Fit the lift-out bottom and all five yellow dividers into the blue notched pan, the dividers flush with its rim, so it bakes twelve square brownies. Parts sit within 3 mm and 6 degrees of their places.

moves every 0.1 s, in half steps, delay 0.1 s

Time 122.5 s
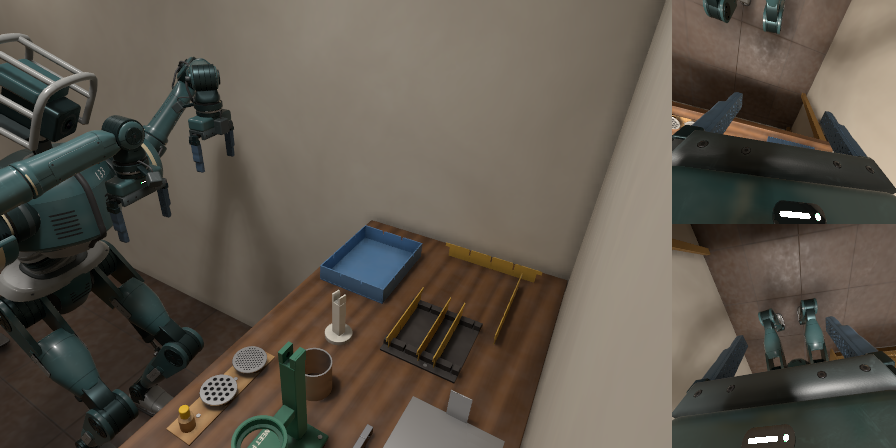C531 R399629461500600500455500411110e354587402 L424615523501600499545500589110e397575592

hold
R500494500 L500494500
R500482500e500482500 L500482500e500482500
R500464500e500464500 L500464500e500464500
R500452500e500454500 L500452500e500454500
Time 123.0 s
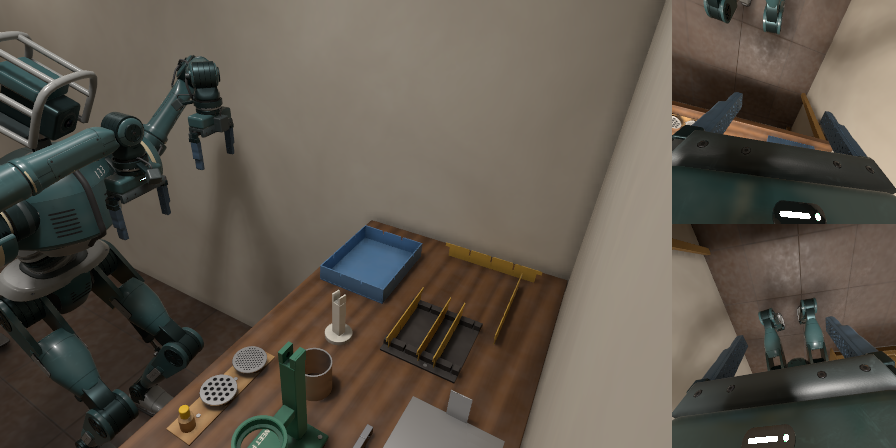C531 R399625461500600500455500411110e354583402 L424611523501600499545500589110e397571592

R500448500e499454503 L500448500e499454498
R500452500e500456500 L500452500e499456498
R500456500e500456500 L500456500e500456500
R500460500e500458500 L500460500e500456500
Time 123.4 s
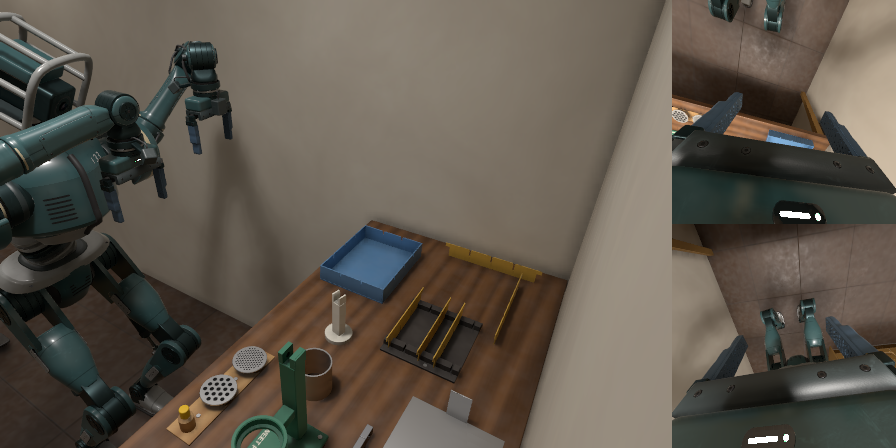C531 R399614461500600500455500411110e354574402 L424601523501600499545500589110e397562592

R500470500e501462497 L500470500e501460502
R500486500e501478497 L500486500e503478503
hold
hold
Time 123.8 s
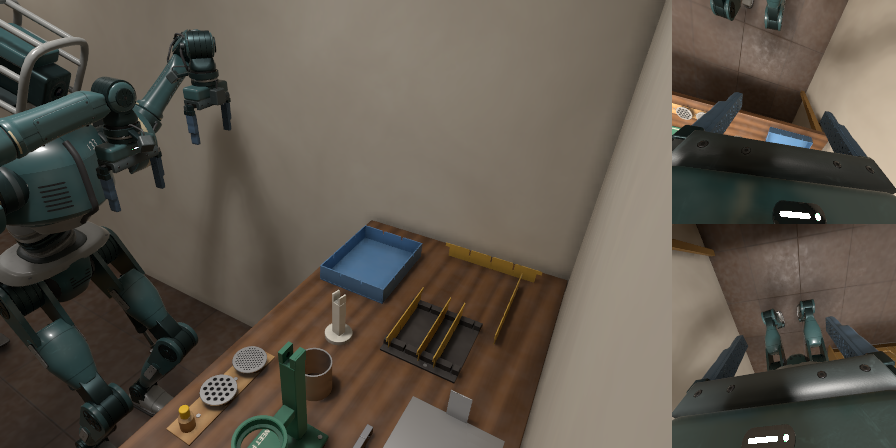C531 R399611461500600500455500411110e354569402 L424597523501600499545500589110e397557592

hold
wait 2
L501498502500498500500
L505498507500492500500
L510498515497486499500
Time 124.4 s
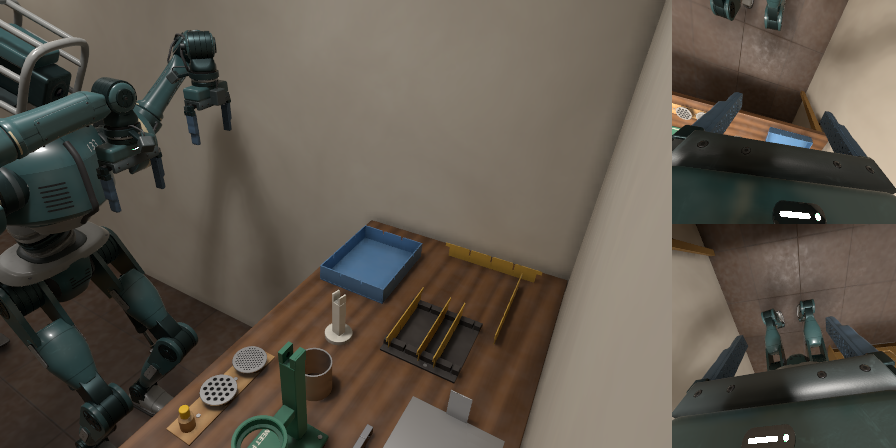C531 R399611461500600500455500411110e354569402 L424597523501600500544500590110e397557593

L515498522495478498500
L518498532493468498500e484510525
L521498539494462500500e479512529
L524498547491454499500e479518536
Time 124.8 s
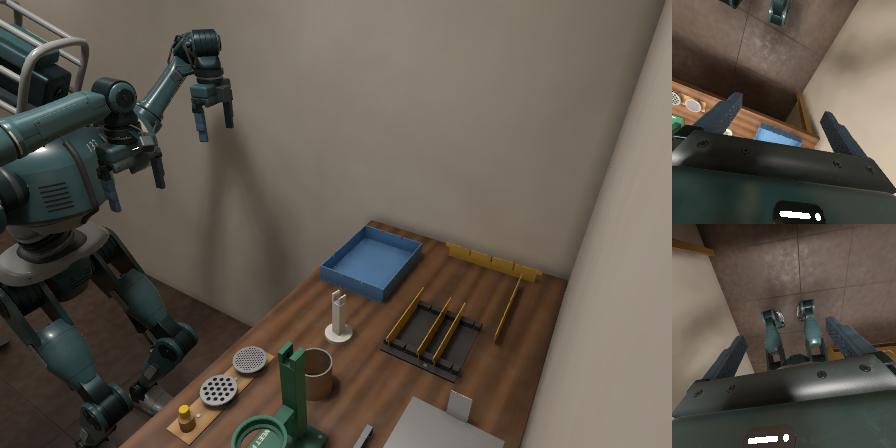C531 R399611461500600500455500411110e354569402 L427597529502600496526503596110e394559598

L529502553489448500500e481526539
L528506558488442502500e479532542
L528510562487438505500e480540544
L528516564486434507500e480544544
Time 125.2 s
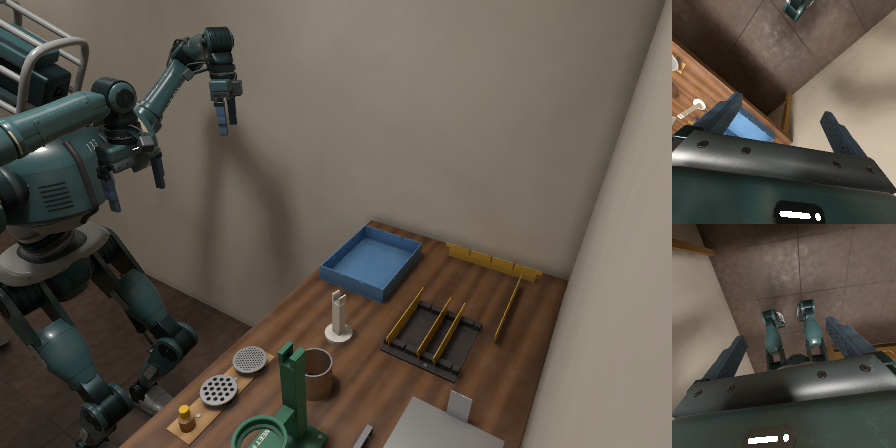C531 R399611461500600500455500411110e354569402 L433597540504599489488512599110e390566607

L528524564483432511500e483552545
L525534561482430515500e488558541
L523542555484428519500
L524550547485428523500
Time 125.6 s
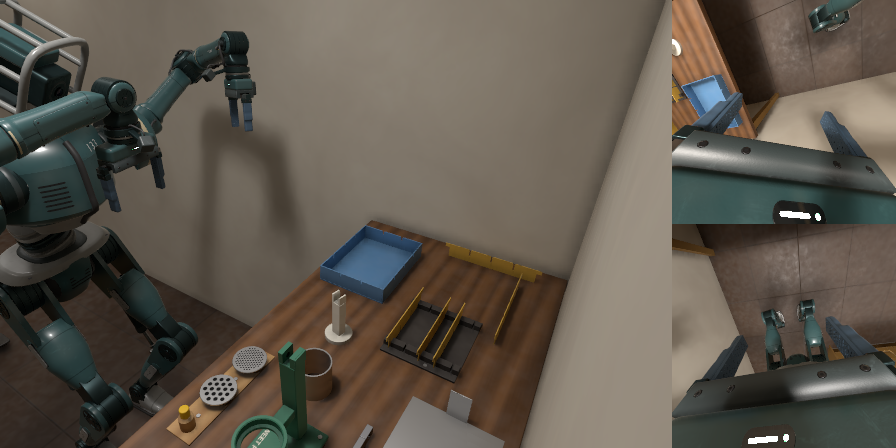C531 R399611461500600500455500411110e354569402 L438603554503597477441520578110e387579616

L524556536484430525500
L522564524485432529500e511576519
L520568507487436533500e521578511
L519570493490440536500e530574501
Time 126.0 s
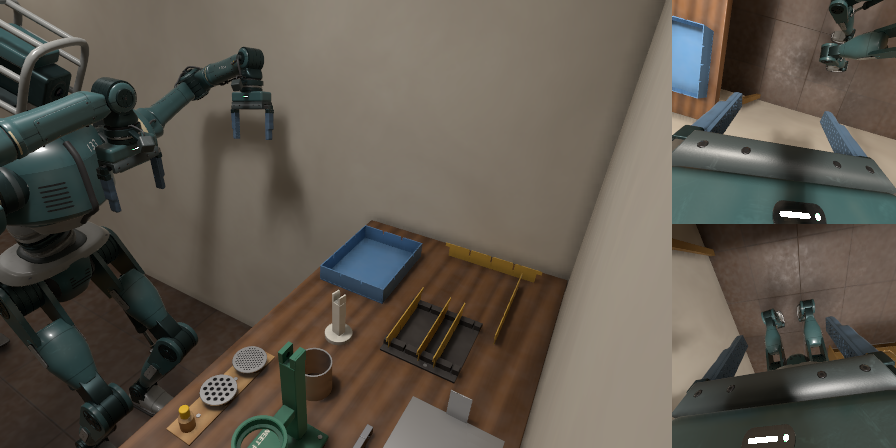C531 R399611461500600500455500411110e354569402 L443615560498594466408512537110e389595620

L518570478494444536500e537570495
L516566464499448537500e543566484
L517560453503450535500e548560475
L518556444506454532500e555556469
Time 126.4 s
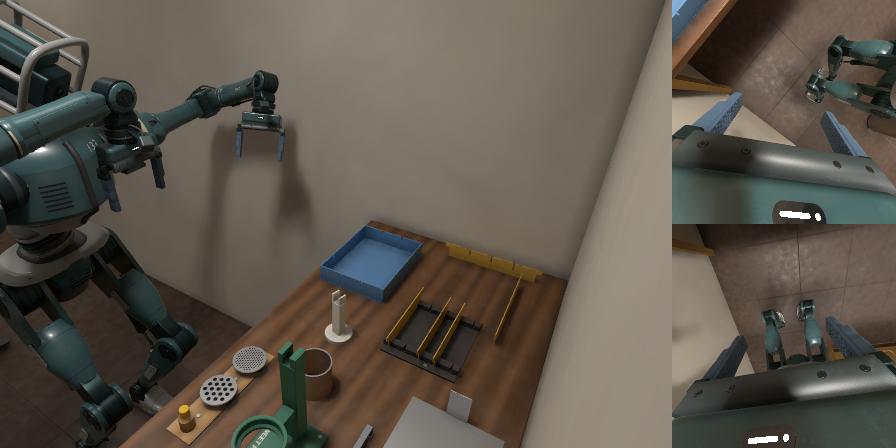C531 R399610461500600500455500411110e354569402 L447629555488590459401486498110e398609617

L519546437511458528500e558544461
Re498502501 L517538432515462524500e557518457
L514528430519464521500e554504456
L513522433521464516500e553498452
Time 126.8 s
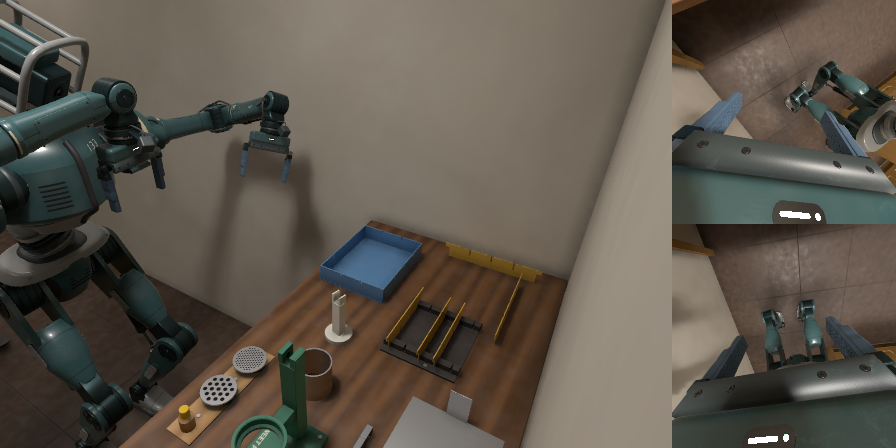C531 R399611461500600500455500411110e354569402 L451639541482591462411469467110e410614608

L513518437522466513500e550492451
L512514442524468508500e544484453
L512508446525470503500e542478452
L512502453525470499500e538474454
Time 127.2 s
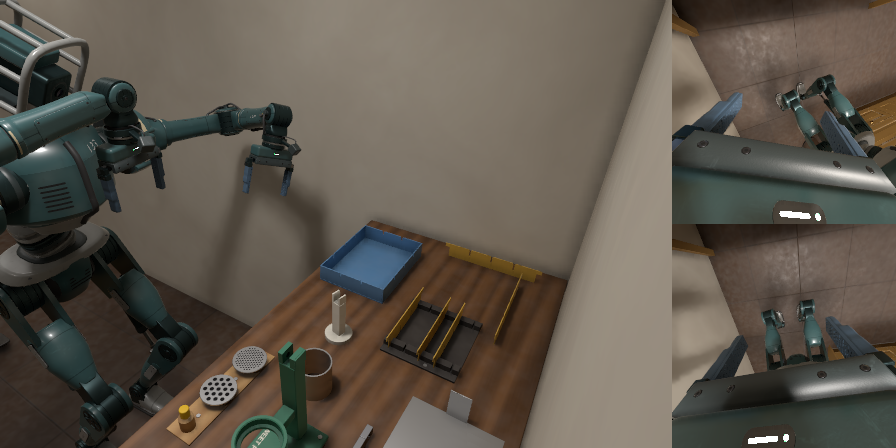C531 R399611461500600500455500411110e354569402 L454642528482595473425469442110e420611598

Re500498500 L513500461524470495500e531470456
L513496467522472492500e524466461
L513494472520474490500e519464465
L513492478518478491500e516470468
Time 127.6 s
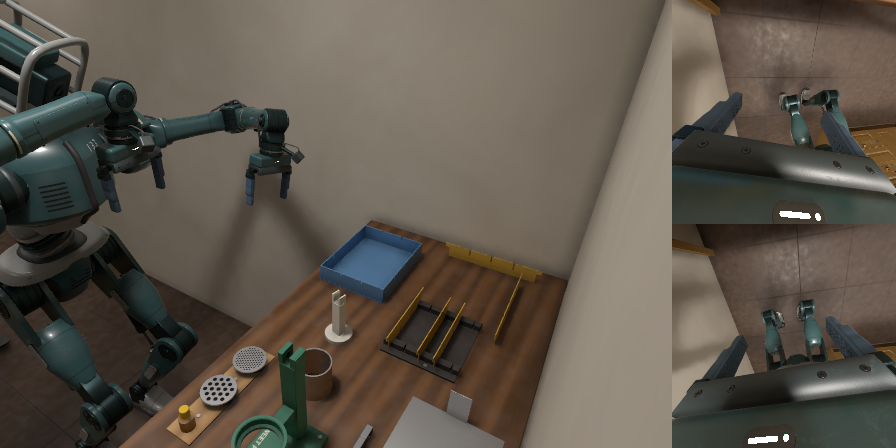C531 R399611461500600500455500411110e354569402 L457642520490599487438483423110e425604589

L511492485516480492500e513474472
L511492489514482491500e509474478
L509492490512486491500e504474483
L506494493508490493500e503478486
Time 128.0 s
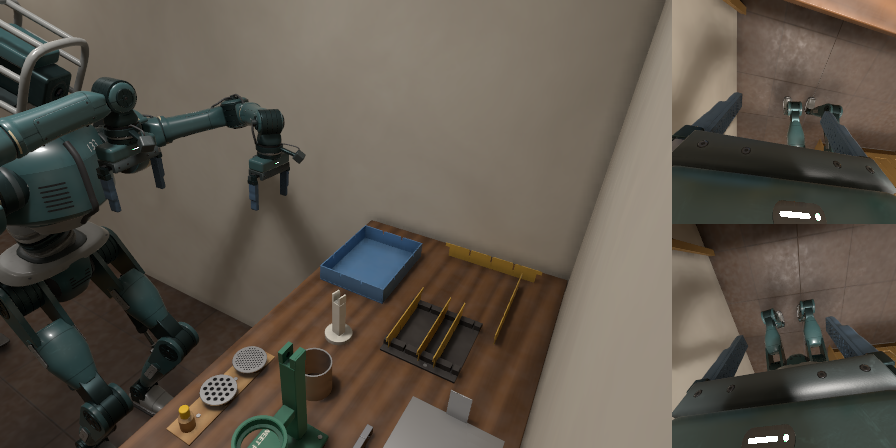C531 R399611461500600500455500411110e354569402 L459640517497600497449496414110e427599584

L505496496505492496500
hold
hold
hold
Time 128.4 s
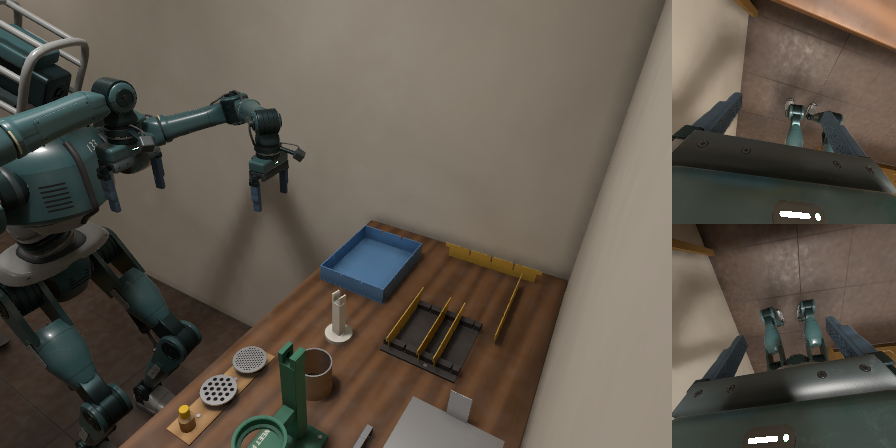C531 R399611461500600500455500411110e354569402 L460639516499600500453500412110e428597583

B501500500
B507500498
B515499496
B525498494
L503502497502500499500 B535498493
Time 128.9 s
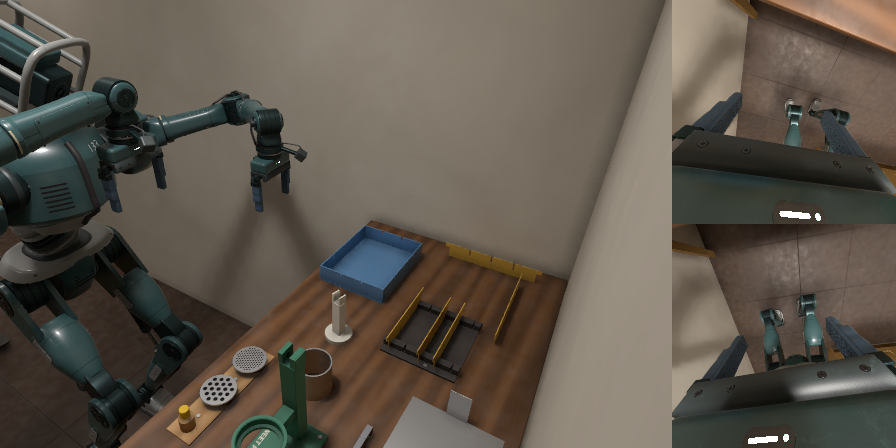C531 R402610458500600500454500411110e358569399 L463639513500600500453499412110e433597579

B543498491
L502502499500500500500 B550497489
B557497487
B563496485
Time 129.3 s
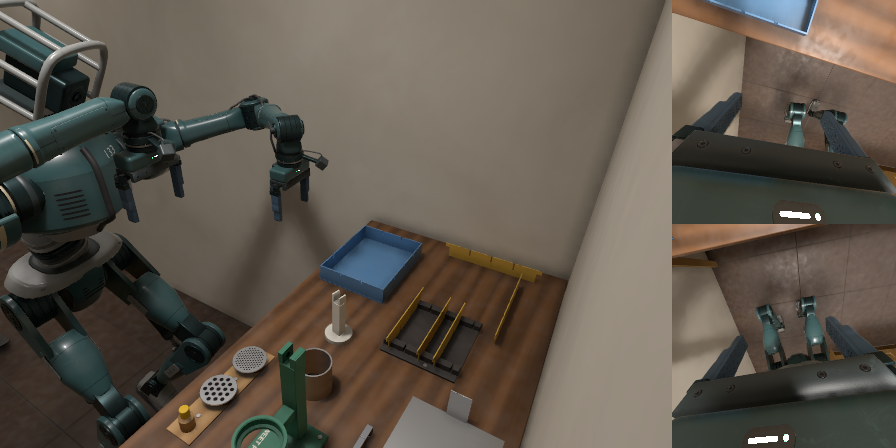C531 R416610447500600500452500412110e372569387 L480639500500600500450500413110e453597565

B567496485
B569496484
B571496484
R500500500 B572495483
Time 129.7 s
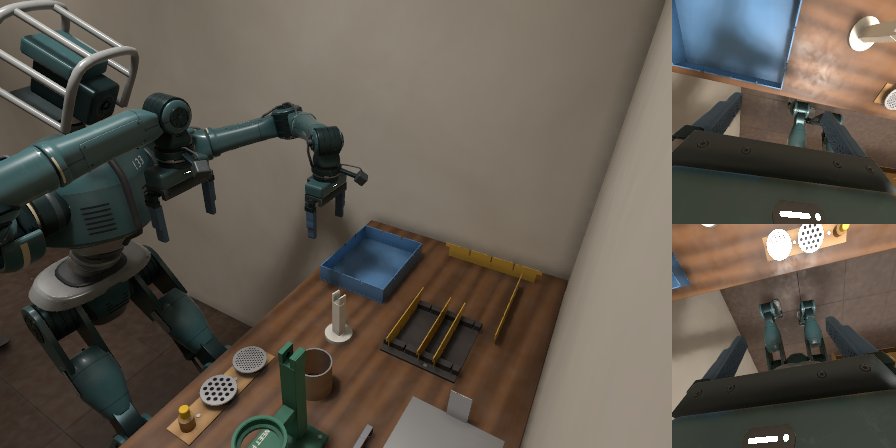C531 R438611428500600500448500415110e391569370 L504639478500600500446500416110e481597544

B572495484
B570495484
B566496485
B562496486
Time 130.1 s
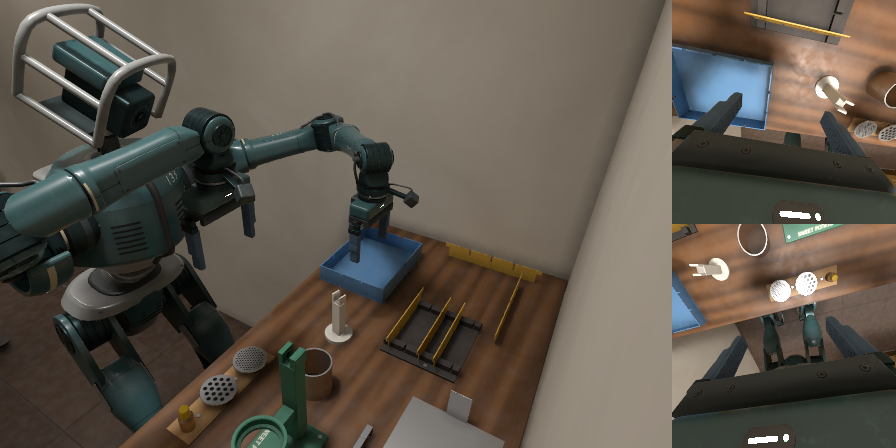C531 R460611407500600500444500417110e410569352 L528640454500600500442500418110e508597522

B556497487
B550497488
B543498490
B535498492
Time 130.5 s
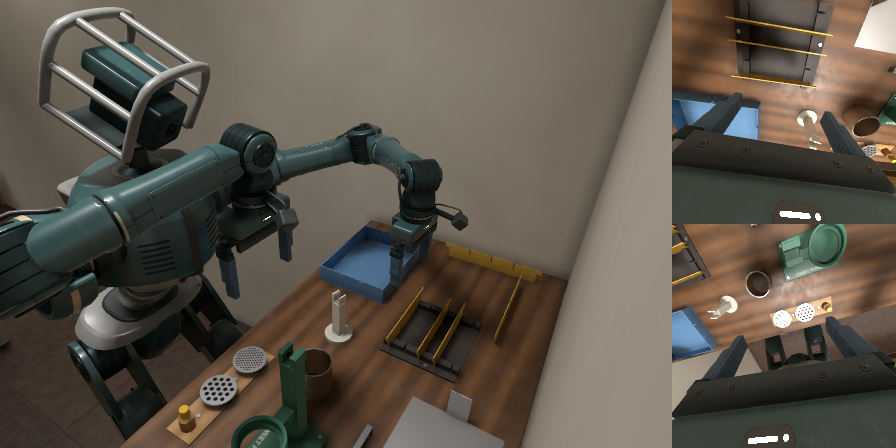C531 R476611390500600500441500419110e424569338 L546640435500600500439500421110e527597504

B526499494
B516499496
B507500499
hold
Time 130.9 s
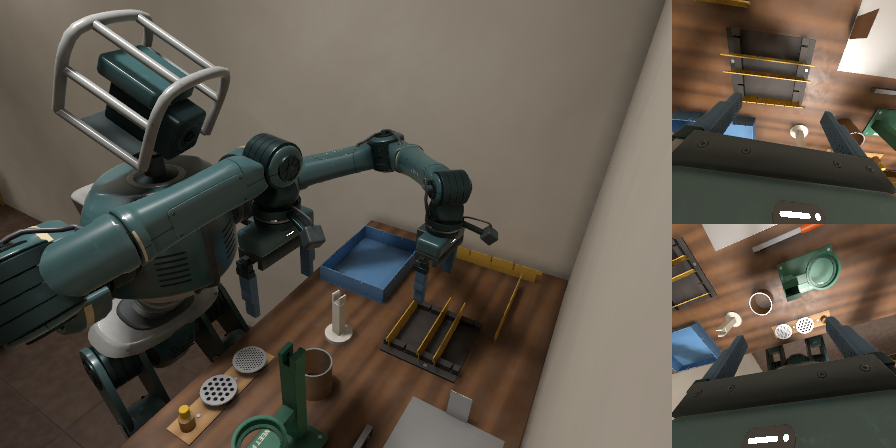C531 R483611383500600500439500420110e429569333 L554640426500600500438500421110e534597498

hold
hold
hold
L503508473500498500478
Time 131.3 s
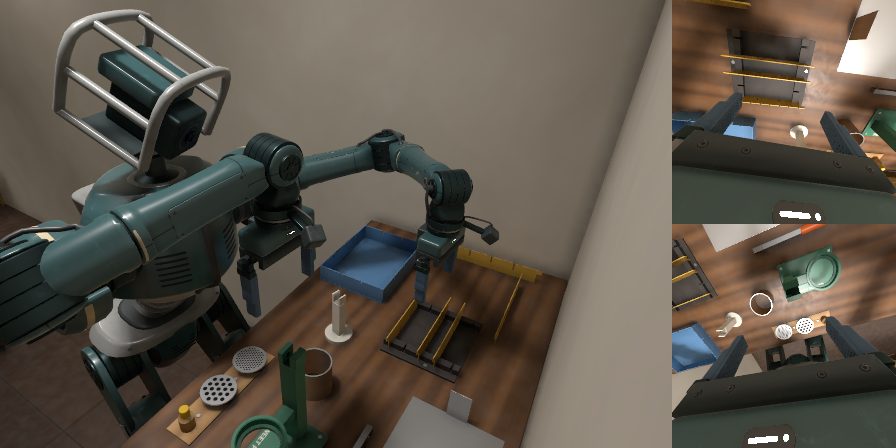C531 R483611383500600500440500420110e429569333 L553639427500600500438500421110e534597498

L507516446500496500460
L512524419500496500460
L514528407500494500460
L515532398500492500460
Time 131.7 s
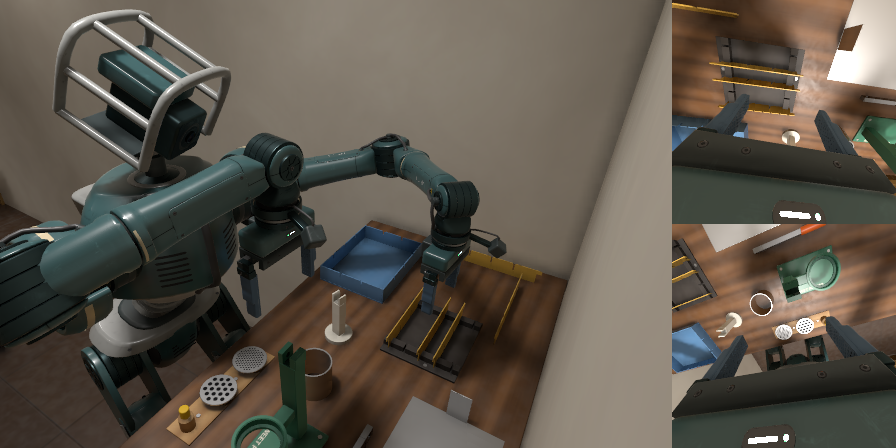C531 R483611383500600500440500420110e429569333 L555643414499600500440500420084e536598484

L516532394499492498460
L515534392499494498460
L514536396499494498463
L513546420499494498500
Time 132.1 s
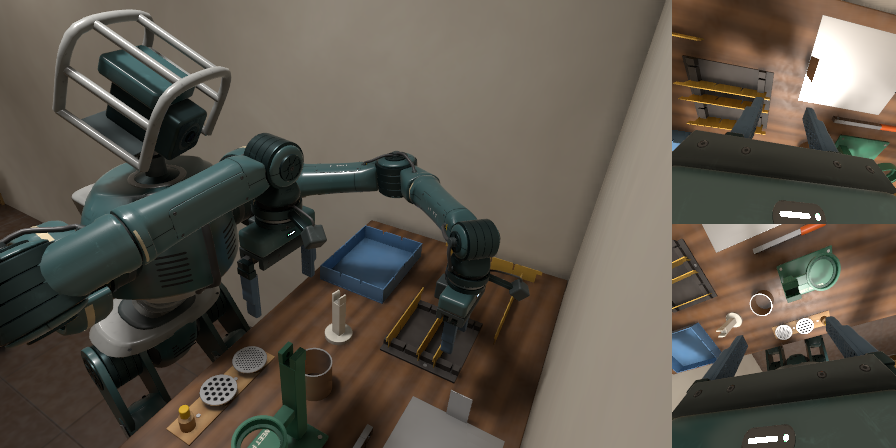C531 R483611383500600500440500420110e429569333 L558650392499600500444500417048e535601460

L510554447
L505544474
L501528491
L502514499
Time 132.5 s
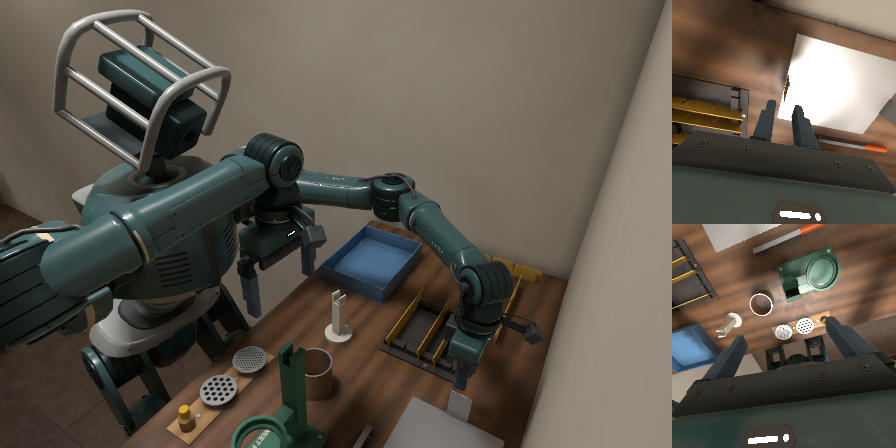C531 R483611383500600500440500420110e429569333 L560659383500600500446500416024e533605452

L501508502
hold
L500502500
hold
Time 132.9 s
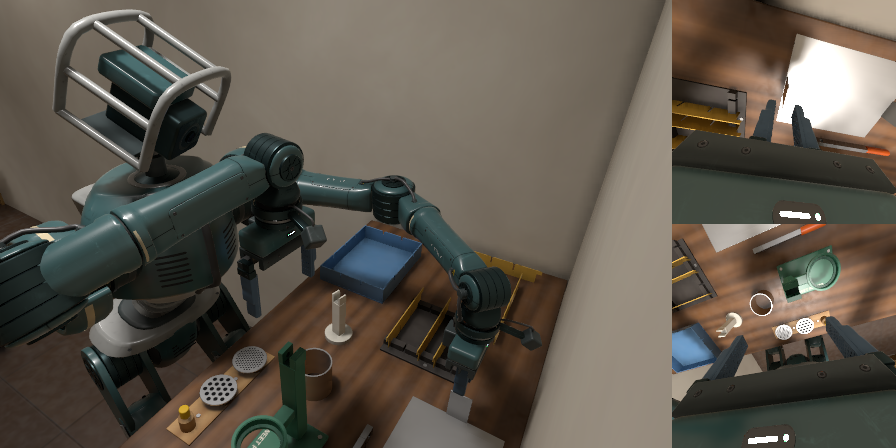C531 R483611383500600500440500420110e429569333 L560661383500600500446500416024e533606453

hold
L500516500
L500534500
L498544501
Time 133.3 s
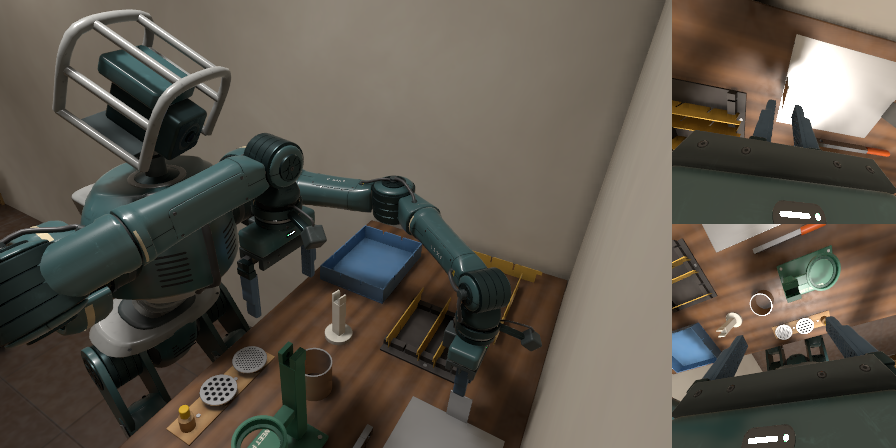C531 R483611383500600500440500420110e429569333 L560663383500600500446500416024e533607453

L498542501500498500500
L498534501
L500526500
L500514500
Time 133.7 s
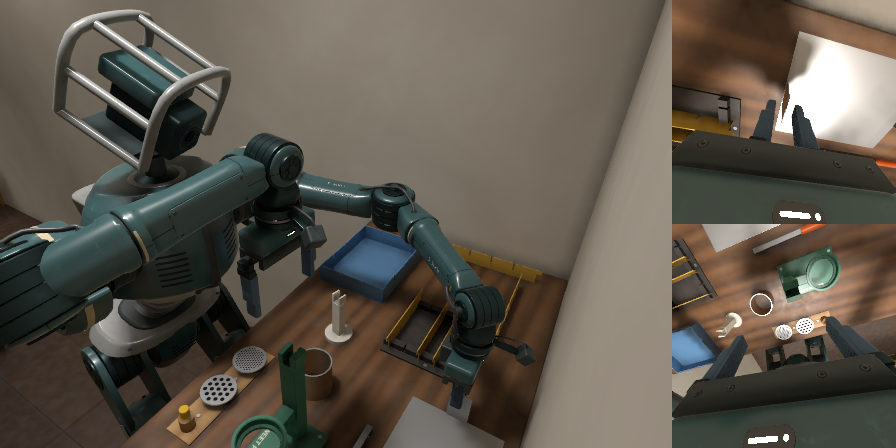C531 R483611383500600500440500420110e429569333 L560671383500600500447500415024e533611452

hold
L500500500
L500500500500500500476
hold
L500500500
hold
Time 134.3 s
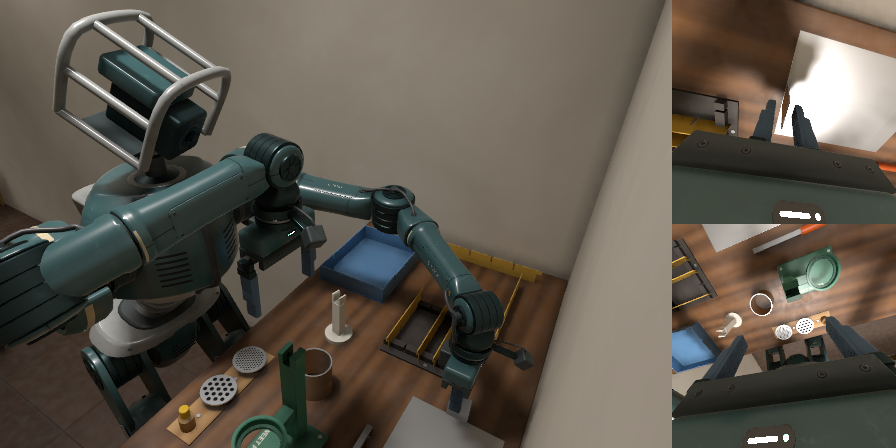C531 R483611383500600500440500420110e429569333 L560672383500600500447500415024e533611452

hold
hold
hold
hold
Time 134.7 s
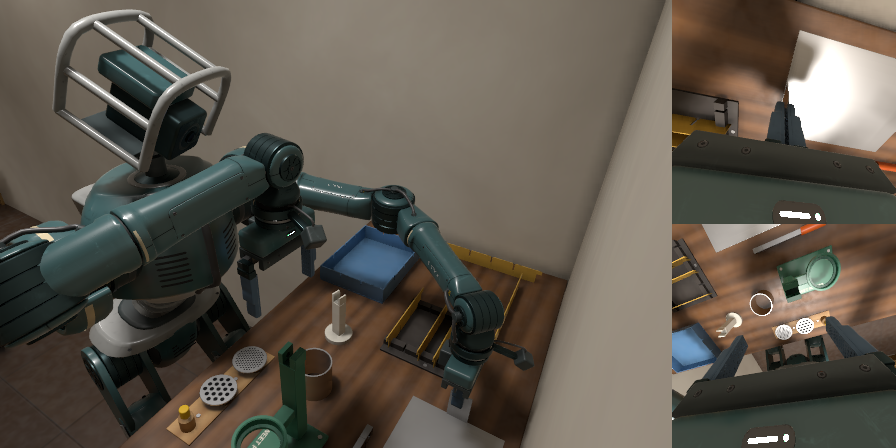C531 R483611383500600500440500420110e429569333 L560672383500600500447500415002e533611452

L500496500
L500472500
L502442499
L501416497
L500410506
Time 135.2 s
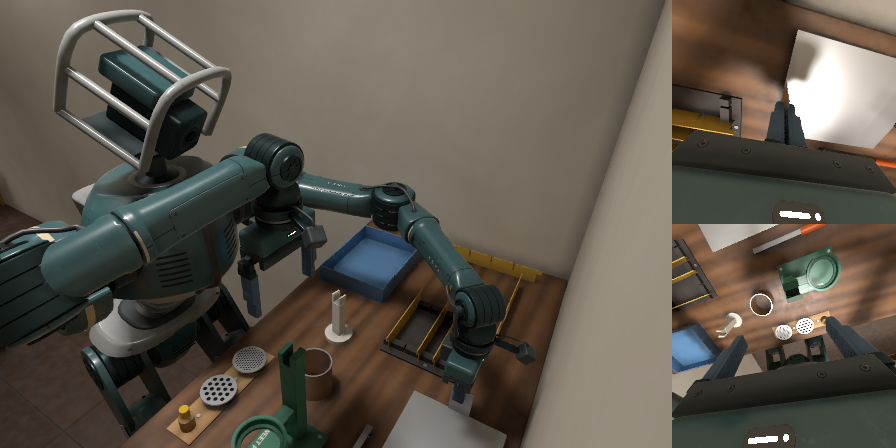C531 R483611383500600500440500420110e429569333 L560664383500600500447500415004e533606453

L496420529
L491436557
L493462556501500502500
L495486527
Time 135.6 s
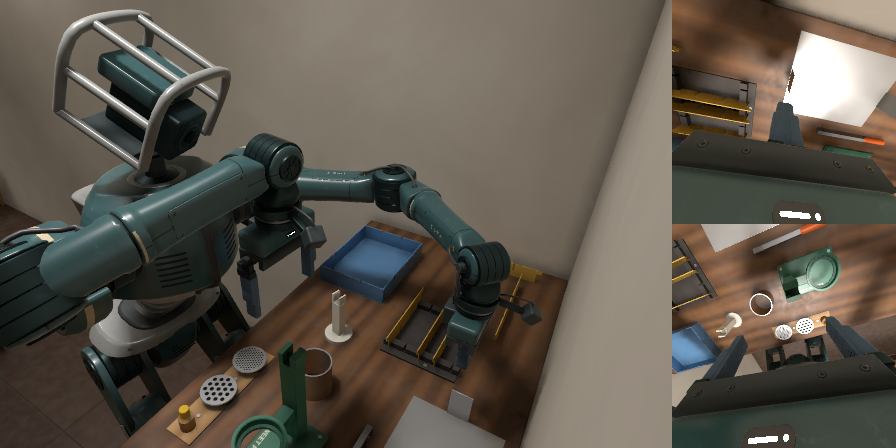C531 R483611383500600500440500420110e429569333 L559649390500600500447500415000e535600462

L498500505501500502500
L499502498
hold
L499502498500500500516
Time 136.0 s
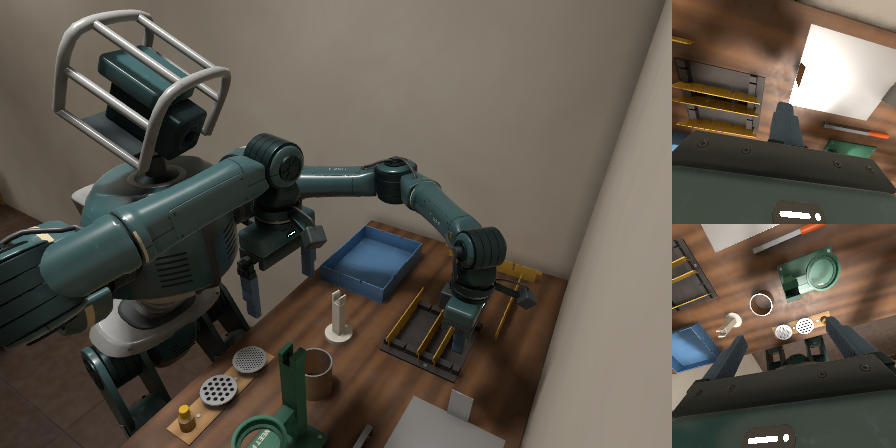C531 R483611383500600500440500420110e429569333 L558648392499600500447500415000e535600463

L503510480
L506524459500500500522
L507542455
L506554464499502498500
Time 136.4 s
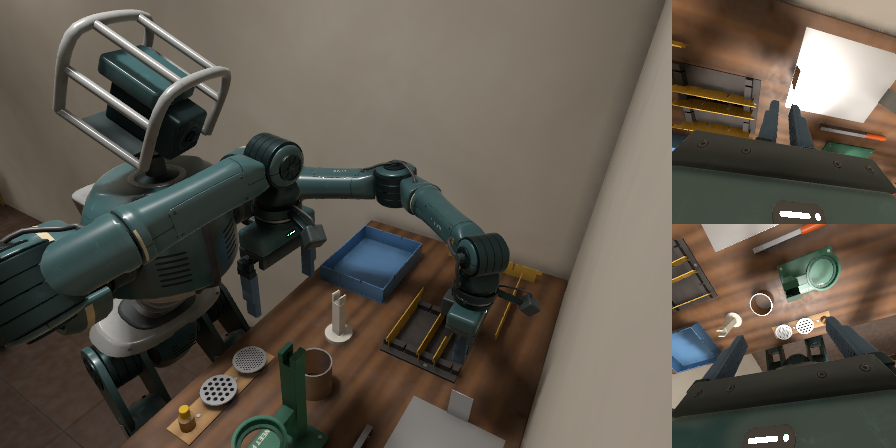C531 R483611383500600500440500420110e429569333 L559652387499600500447499415024e534602456

L505548479
L502532493
L500516500
L500508500
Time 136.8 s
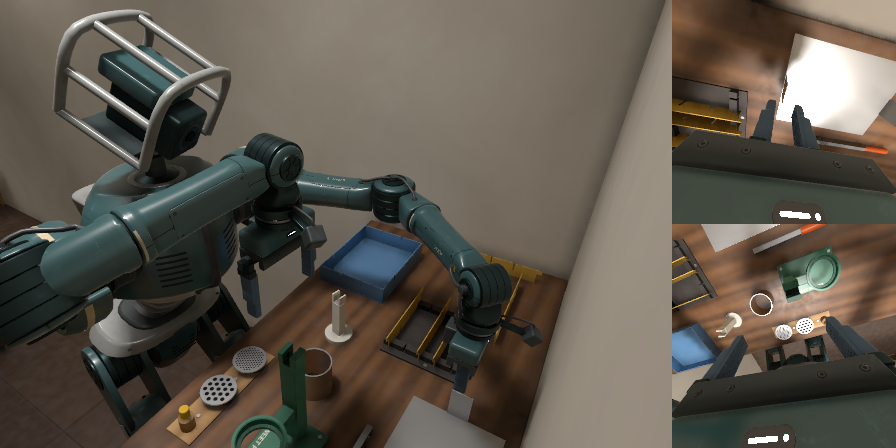C531 R483611383500600500440500420110e429569333 L560660383500600500446500416024e533606453

hold
hold
hold
L500516500
L501534502502498499500
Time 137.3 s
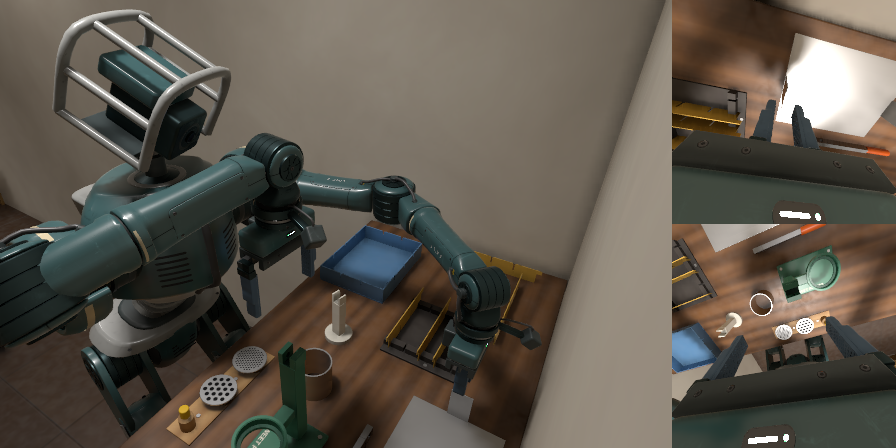C531 R483611383500600500440500420110e429569333 L560661383500600499446500416024e533606453

L501546502
L502544499
L502536499
L501528502
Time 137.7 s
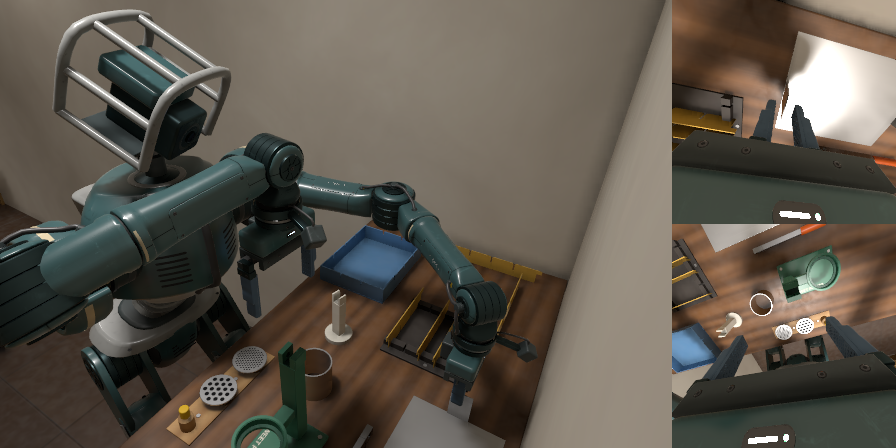C531 R483611383500600500440500420110e429569333 L560670383500600500447500415024e533611452

hold
L500504500
L500500500
L500500500500500500476
hold
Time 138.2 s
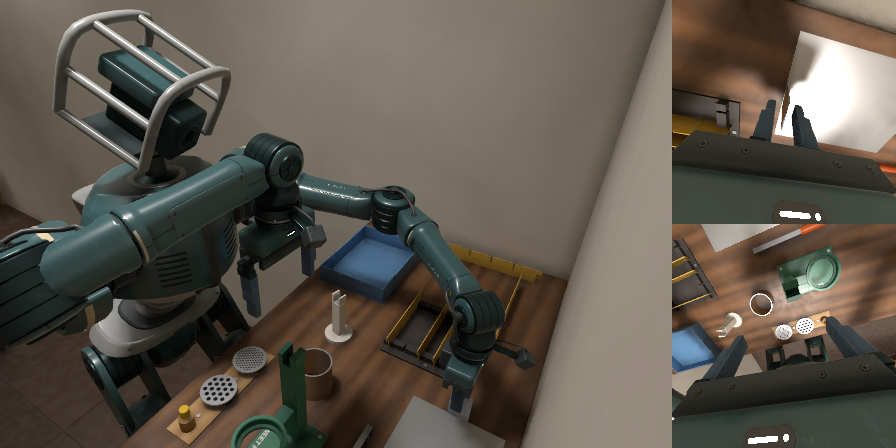C531 R483611383500600500440500420110e429569333 L560672383500600500447501415024e533612452

hold
hold
hold
hold
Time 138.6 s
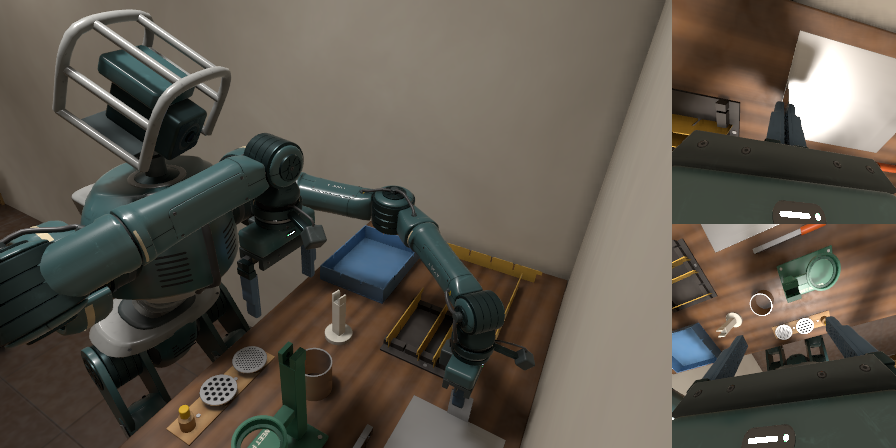C531 R483611383500600500440500420110e429569333 L560672383500600500447500415002e533612453

L500498500
L500494500
L500484500
L500474500
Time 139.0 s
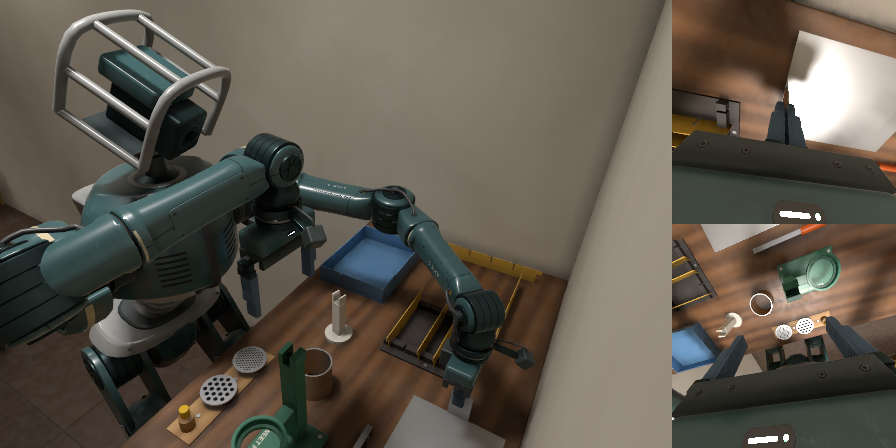C531 R483611383500600500440500420110e429569333 L560672383500600501447501415002e533611452

L499464498
L499458498
L502458499
L502460499
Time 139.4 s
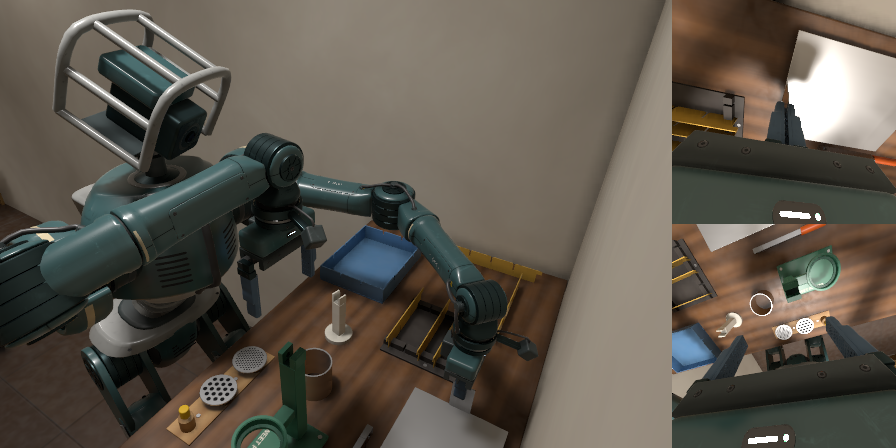C531 R483611383500600500440500420110e429569333 L560665383501600501447501415002e533607452

L499470498497500503500
hold
L500496500498500501500
hold
